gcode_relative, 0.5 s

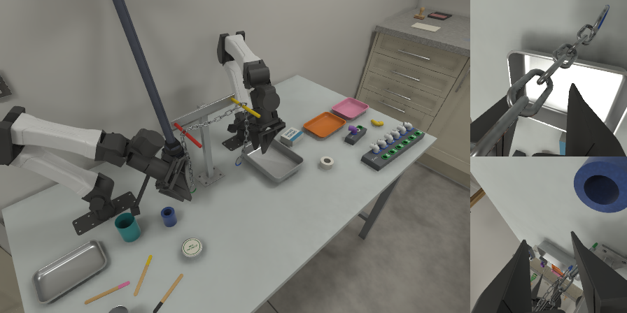R 248 -100 90, 47 58 -66, -74 -14 -66, 50. L 241 212 106, 38 -2 -93, -91 15 -37, 50. Camera 757 -301 743, -58 45 -68, 63 77 -2

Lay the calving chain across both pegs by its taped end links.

T1 G91 G1 X13.1 Y-54.5 Z37.0 A0.7 B-5.8 C-5.5 S50.4
T2 G91 G1 X10.7 Y49.5 Z30.2 A5.4 B-8.0 C0.1 S50.4
